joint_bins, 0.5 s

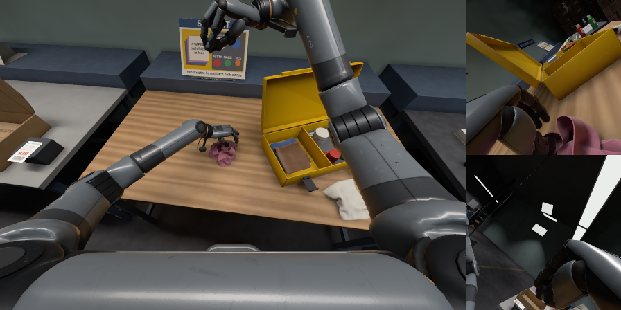R joints 68 25 -16 71 124 -83 -50, 575 59 494, -23 70 -68, -21 64 74, 0, tips 14 38 123, 24 48 124, 6 50 124, -13 41 62. L joints 38 35 -48 83 89 -37 -47, 614 7 60, 14 -35 -93, -33 87 -37, 24, tips 17 -27 124, 25 -67 125, 6 -67 125, -13 -40 67. Torso joints 711. Base. Head 0 55. Camera 122 0 655, 57 0 -82, 0 -100 0

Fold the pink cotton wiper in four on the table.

128 128 128 128 128 128 128 0 128 128 128 128 128 128 128 128 128 128 128 128 127 125 127 125 128 130 125 64 128 128 128 128 128 128 128 128 128 128 128 128 128 128 128 128 128 128
